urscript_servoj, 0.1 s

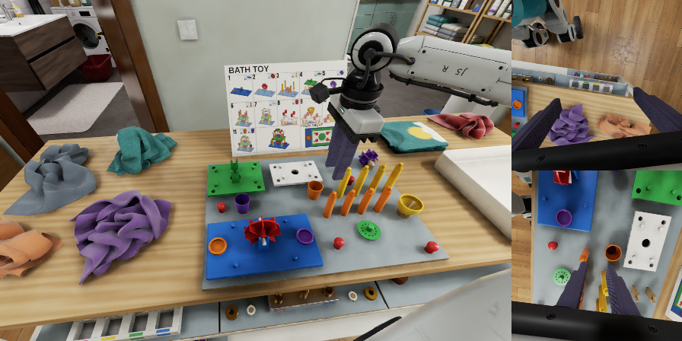R joints 101 70 -95 105 -85 94 -38, 431 -367 157, 0 1 -100, 96 -29 0, 34. L joints 142 67 -103 110 -58 115 -131, 330 329 354, 0 0 -100, 0 100 0, 128. Torso joints 385. Base. Head -24 43. Camera 146 -34 519, 67 -30 -68, -41 -91 0
servoj([1.7633, 1.2140, -1.6582, 1.8275, -1.4766, 1.6385, -0.6617]) # right
rq_move(187) # right
servoj([2.4747, 1.1661, -1.7970, 1.9258, -1.0042, 2.0064, -2.2938]) # left
rq_move(0) # left
set_torso([0.385])
set_base([0.000, 0.000, 0.0000])
set_head([-0.4214, 0.7503])

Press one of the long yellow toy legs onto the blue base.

servoj([1.7466, 1.2575, -1.6498, 1.7280, -1.5039, 1.6464, -0.8039]) # right
set_head([-0.4243, 0.7500])
